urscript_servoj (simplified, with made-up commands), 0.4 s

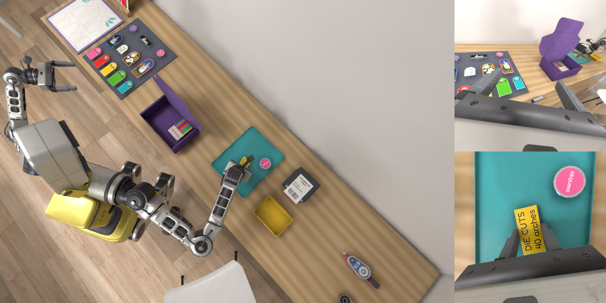R joints 119 116 -108 110 -103 78 10, 319 -562 19, 40 -11 -91, -25 -97 0, 44. L joints 26 58 11 110 -67 74 -31, 439 267 215, 48 -82 -31, -87 -50 0, 110. Torso joints 237. Base. Camera 93 -560 1130, 24 8 -97, 31 -95 0
right: servoj([2.0853, 2.0223, -1.8857, 1.9262, -1.8000, 1.3639, 0.1710])
right: rq_move(153)
left: servoj([0.4507, 1.0192, 0.1993, 1.9213, -1.1660, 1.2989, -0.5371])
left: rq_move(0)
set_torso([0.237])
set_base([0.000, 0.000, 0.0000])

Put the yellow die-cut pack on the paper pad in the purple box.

right: servoj([2.1206, 1.9935, -1.8060, 1.9587, -1.7715, 1.4816, 0.2114])
right: rq_move(165)
set_base([0.000, 0.000, -0.0001])
